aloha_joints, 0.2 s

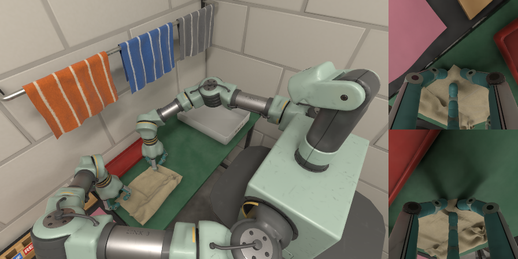R joints 90 -1 -112 63 -97 82 21, 542 58 834, -7 7 -99, -96 -27 5, 21, tips 0 -21 143, 15 9 142, -15 8 142. L joints 97 39 -121 84 -96 75 8, 539 263 834, -7 -8 -99, 98 -17 -5, 26, tips 0 23 144, 18 -10 143, -16 -9 143. Torso joints 347. Base. Camera 49 362 1625, 45 -53 -72, -78 -62 -3
[1.687, 0.675, -2.115, 1.460, -1.671, 1.313, 0.135, 0.18, 0.000, 0.023, 0.144, 0.018, -0.010, 0.143, -0.016, -0.009, 0.143, 1.568, -0.022, -1.950, 1.091, -1.696, 1.424, 0.371, 0.14, 0.000, -0.021, 0.143, 0.015, 0.009, 0.142, -0.015, 0.008, 0.142, 0.347, 0.000, 0.000, 0.000]

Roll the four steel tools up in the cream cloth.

[1.686, 0.675, -2.115, 1.459, -1.671, 1.312, 0.134, 0.30, 0.000, 0.030, 0.147, 0.025, -0.014, 0.147, -0.026, -0.015, 0.146, 1.569, -0.021, -1.950, 1.094, -1.696, 1.424, 0.372, 0.30, 0.000, -0.030, 0.147, 0.026, 0.014, 0.147, -0.025, 0.015, 0.147, 0.347, 0.000, 0.000, 0.000]
